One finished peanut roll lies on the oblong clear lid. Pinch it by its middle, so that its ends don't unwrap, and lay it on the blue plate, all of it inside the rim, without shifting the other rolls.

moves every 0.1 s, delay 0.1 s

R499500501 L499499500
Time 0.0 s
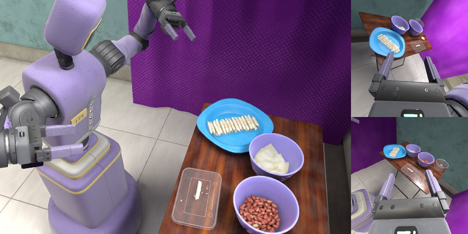C545 R450607342589525538544474414068e373638329 L504618452549531419429461442068e459652507

L500503498499501499500
L501510494497503498500
R498500500 L504519488495505496500
L507528482493508494500
L509534476492510492500
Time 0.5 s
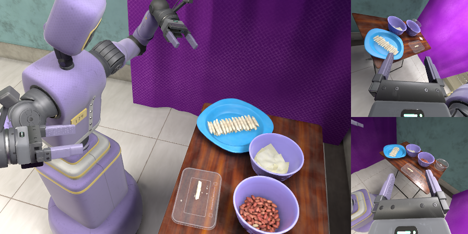C545 R450607342589525538544474414068e373638329 L505624447546525415424461448068e457656507

L512538470492511491460
L514538466493512491460
L515536463494512491460
L516532459497511491500
L516528455501511491500
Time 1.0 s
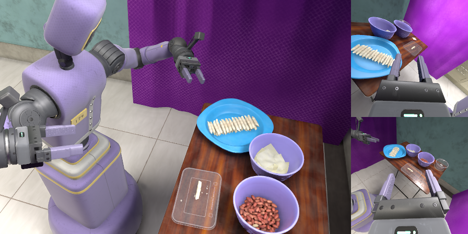C545 R450607342589525538544474414068e373638329 L513644429528506404409470472028e457667501

L513522452507511492500
L508516453513510492500
L504512456517509493500e544479478
L500508458521508494500e541488466
L497504459525507494500e539490457
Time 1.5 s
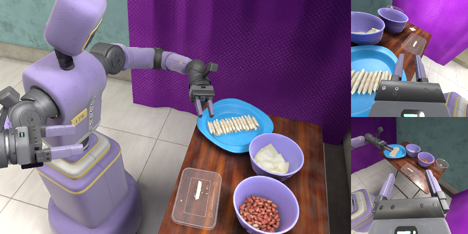C545 R450607342589525538544474414068e373638329 L519655402510523403402487487024e478661492

L494502461527507494500
L491501463528507495500
L489500465528507496500
L489501466528507496500
L491505466527508497500
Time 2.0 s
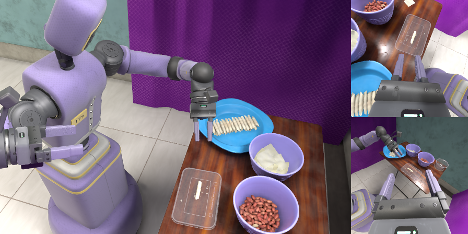C545 R450607341589525538544474414068e373638329 L515656380501567426400499499024e496654465

L492509466526509497500
L495515468522510498500
L497519473517510499500
L498518482511508499500
L499515490507506498500
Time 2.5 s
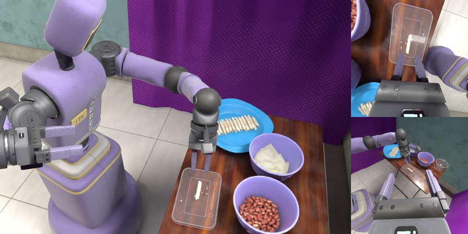C545 R450607341589525538544474414068e373638329 L512664363493591460401500517024e497641433

L499511497503504499500
L499506499501502500500
hold
hold
hold
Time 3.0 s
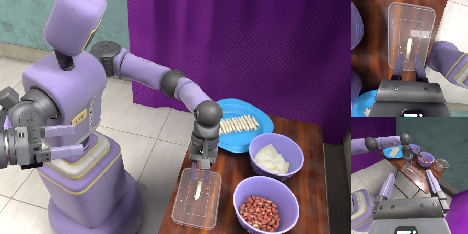C545 R450607341589525538544474414068e373638329 L512669360492593465402500522024e494640427

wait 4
L498499503
L498499504
hold
hold
hold
L498503500
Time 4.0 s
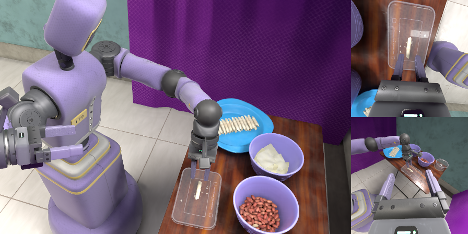C545 R450607341589525538544474414068e373638329 L512669361492593465402500522024e495641428

L498507499
L499512497
L499515496
L498514496
L498511497
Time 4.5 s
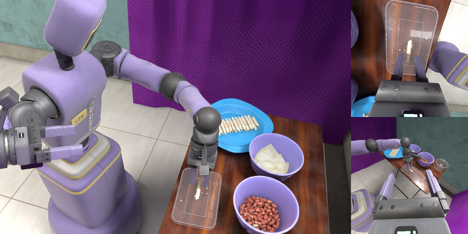C545 R450607341589525538544474414068e373638329 L511674359492593465402500522024e494643426

L499508499
L499505500
hold
hold
L499499502500499500485
